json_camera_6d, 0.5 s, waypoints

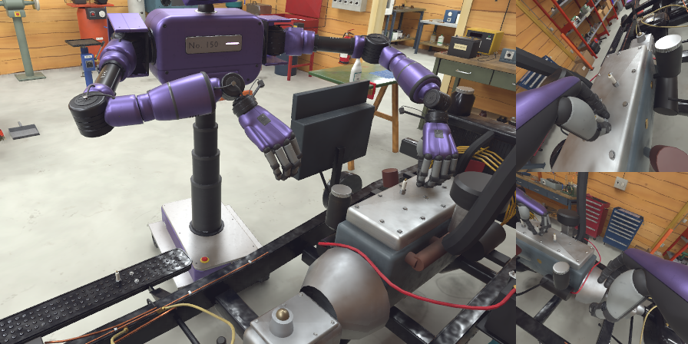R 91 -28 1450, 20 75 63, 69 34 -64, 66, tips 26 36 218, 37 128 220, 7 128 219, -22 129 212, -48 132 191. L 690 33 1660, -5 87 49, 12 -48 87, 11, tips 26 -62 218, 37 -97 220, 7 -102 220, -22 -96 213, -48 -99 191. Camera 1677, 5 -88 -47
{"right": {"position": [0.091, -0.028, 1.450], "rotation": [0.694, -0.559, 0.454, 0.692, 0.344, -0.635], "gripper": 0.066, "thumb": [0.026, 0.036, 0.218], "index": [0.037, 0.128, 0.220], "middle": [0.007, 0.128, 0.219], "ring": [-0.022, 0.129, 0.212], "little": [-0.048, 0.132, 0.191]}, "left": {"position": [0.690, 0.033, 1.660], "rotation": [-0.992, -0.098, 0.077, 0.115, -0.481, 0.869], "gripper": 0.011, "thumb": [0.026, -0.062, 0.218], "index": [0.037, -0.097, 0.220], "middle": [0.007, -0.102, 0.220], "ring": [-0.022, -0.096, 0.213], "little": [-0.048, -0.099, 0.191]}}

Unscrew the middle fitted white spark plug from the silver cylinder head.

{"right": {"position": [0.091, -0.028, 1.450], "rotation": [0.694, -0.559, 0.453, 0.691, 0.343, -0.636], "gripper": 0.066, "thumb": [0.026, 0.035, 0.218], "index": [0.036, 0.127, 0.220], "middle": [0.007, 0.128, 0.220], "ring": [-0.022, 0.129, 0.212], "little": [-0.048, 0.132, 0.191]}, "left": {"position": [0.690, 0.034, 1.659], "rotation": [-0.964, 0.083, -0.252, -0.261, -0.468, 0.844], "gripper": 0.000, "thumb": [0.029, -0.085, 0.211], "index": [0.036, -0.086, 0.215], "middle": [0.007, -0.094, 0.217], "ring": [-0.022, -0.094, 0.212], "little": [-0.048, -0.098, 0.191]}}
